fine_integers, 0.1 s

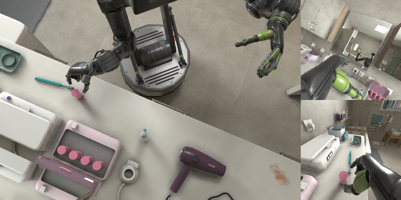R 265 -459 87, 32 -42 -85, -79 -61 0, 36, tips 15 12 124, 15 82 125, 6 44 74, -10 40 66, -22 39 60. L 471 105 363, 12 -96 -24, -93 -2 -35, 96, tips 15 12 123, 21 -106 124, 4 -106 125, -13 -107 122, -28 -104 102. Camera 633 -288 1089, -20 8 -98, 37 93 0
26482,-45929,8724,25170,-12311,7238,3604,1542,1176,12427,1530,8186,12522,623,4374,7421,-974,4004,6592,-2158,3905,5960,47127,10489,36285,12696,-16417,13917,9600,1503,1195,12310,2112,-10563,12425,397,-10616,12531,-1257,-10692,12153,-2815,-10436,10223

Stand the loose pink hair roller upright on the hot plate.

27305,-47076,6738,25187,-12319,7260,3219,1542,1476,12427,1530,7960,12522,625,4390,7363,-978,4004,6595,-2140,3907,5972,47122,10368,36298,12699,-16432,13917,9600,1502,1195,12310,2112,-10562,12425,397,-10616,12531,-1257,-10692,12153,-2815,-10435,10223
